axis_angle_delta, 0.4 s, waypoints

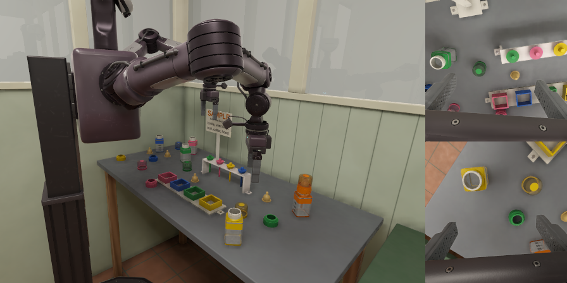R 410 -346 222, 0 0 -100, 52 85 0, 110. L 535 179 300, 0 0 -100, 0 -100 0, 110. Base. Camera -63 -914 518, 48 83 -27, 87 -49 4

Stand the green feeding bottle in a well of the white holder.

right position: 0.0 0.1 0.0
left position: -3.2 12.2 -10.9; rotation: -0.66 -0.29 -0.69 0.6; gripper: 7.2
base: 0.0 0.0 0.0
